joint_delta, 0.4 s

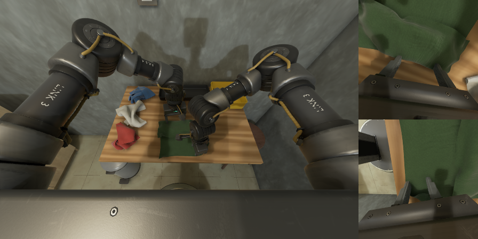R joints 91 6 -117 124 -67 -14 100, 351 -82 13, 0 0 -100, 97 24 0, 40. L joints 100 -4 -127 86 -52 12 12, 518 22 32, 0 0 -100, -19 98 0, 84. Torso joints 717. Base. Head 0 55. Camera 122 0 602, 57 0 -82, 0 -100 0

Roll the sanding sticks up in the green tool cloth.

R497501498498501498498500 L510502505502496508500500 B500500500
